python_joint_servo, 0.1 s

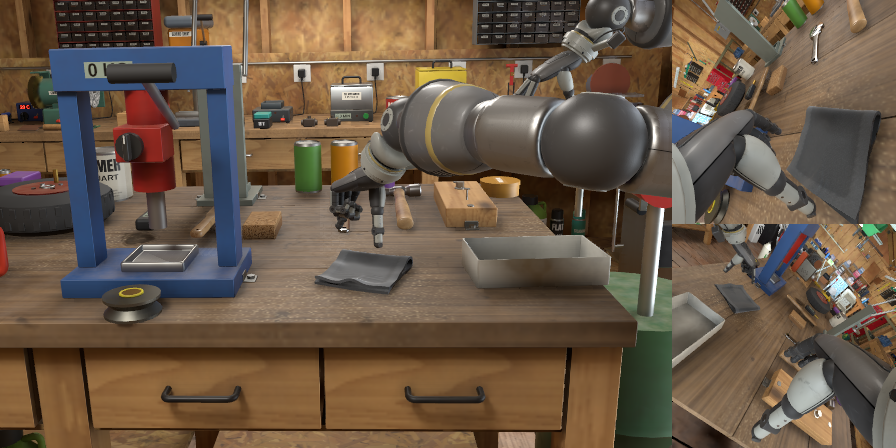R joints 89 137 -26 138 122 -59 21, 434 -347 225, 0 0 -100, 100 0 0, 81, tips 13 -10 103, 18 89 104, 3 90 105, -11 90 102, -24 88 86. L joints 136 14 -99 80 85 -48 17, 769 -100 83, 12 1 -99, -61 79 -6, 60, tips 12 10 103, 13 -89 104, 5 -36 62, -8 -33 55, -18 -33 50. Torso joints 116. Camera 755 914 368, 5 -96 -26, -100 -4 -2
right.servo_j([1.557, 2.383, -0.445, 2.417, 2.131, -1.024, 0.369])
right.gripper.move(0.081)
right.move_thumb(0.013, -0.010, 0.103)
right.move_index(0.018, 0.089, 0.104)
right.move_middle(0.003, 0.090, 0.105)
right.move_ring(-0.011, 0.090, 0.102)
right.move_little(-0.024, 0.088, 0.086)
left.servo_j([2.374, 0.242, -1.728, 1.388, 1.492, -0.837, 0.299])
left.gripper.move(0.060)
left.move_thumb(0.012, 0.010, 0.103)
left.move_index(0.013, -0.089, 0.104)
left.move_middle(0.005, -0.036, 0.062)
left.move_ring(-0.008, -0.033, 0.055)
left.move_little(-0.018, -0.033, 0.050)
torso.move(0.116)

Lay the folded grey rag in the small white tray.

right.servo_j([1.557, 2.383, -0.445, 2.418, 2.131, -1.024, 0.370])
left.servo_j([2.402, 0.204, -1.753, 1.393, 1.414, -0.890, 0.555])
left.move_ring(-0.009, -0.033, 0.054)
left.move_little(-0.018, -0.033, 0.049)
